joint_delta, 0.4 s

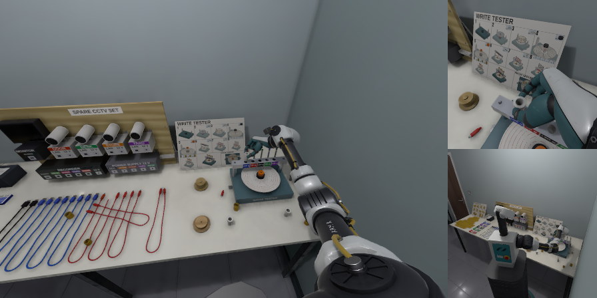R joints 34 41 68 69 -68 6, 583 -440 203, 12 59 -80, 98 -18 2, 11, tips 16 29 124, 16 65 125, 6 45 62, -10 43 56, -22 42 50. Torso joints 423. Base. Camera 71 -45 738, 70 -35 -62, -45 -89 0

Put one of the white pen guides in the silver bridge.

R482492504493526485489t501511497i501489497m500500500r500500500l500500500 B500500500
